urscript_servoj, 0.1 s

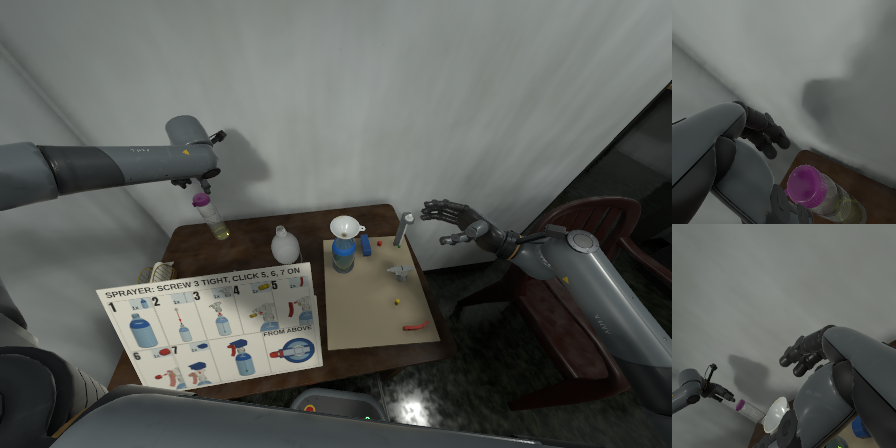R joints -6 52 4 114 132 -49 18, 488 -187 300, -17 98 -1, 98 17 -3, 85, tips 17 -4 123, 28 97 125, 6 97 124, -17 97 121. L joints 82 80 -100 94 61 -76 113, 623 488 244, 1 4 -100, -29 -96 -5, 64, tips 17 -6 124, 27 -87 125, 6 -87 125, -13 -40 67. Torso joints 699. Base. Head 6 49. Camera 128 8 681, 66 7 -75, 10 -100 0
servoj([-0.1089, 0.9118, 0.0659, 1.9979, 2.3005, -0.8554, 0.3129]) # right
rq_move(30) # right
set_thumb([0.017, -0.004, 0.123]) # right
set_index([0.028, 0.097, 0.125]) # right
set_middle([0.006, 0.097, 0.124]) # right
set_ring([-0.017, 0.097, 0.121]) # right
servoj([1.4344, 1.3999, -1.7456, 1.6329, 1.0642, -1.3334, 1.9737]) # left
rq_move(84) # left
set_thumb([0.017, -0.006, 0.124]) # left
set_index([0.027, -0.087, 0.125]) # left
set_middle([0.006, -0.087, 0.125]) # left
set_ring([-0.013, -0.040, 0.067]) # left
set_torso([0.699])
set_base([0.000, 0.000, 0.0000])
set_head([0.0996, 0.8486])

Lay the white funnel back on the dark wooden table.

servoj([-0.1101, 0.9119, 0.0669, 1.9987, 2.3009, -0.8556, 0.3126]) # right
rq_move(29) # right
set_middle([0.006, 0.098, 0.124]) # right
set_ring([-0.018, 0.097, 0.121]) # right
servoj([1.4348, 1.4004, -1.7454, 1.6343, 1.0642, -1.3348, 1.9748]) # left
set_index([0.028, -0.088, 0.125]) # left
set_ring([-0.013, -0.041, 0.066]) # left
set_base([0.000, 0.000, -0.0003])
set_head([0.1009, 0.8477])
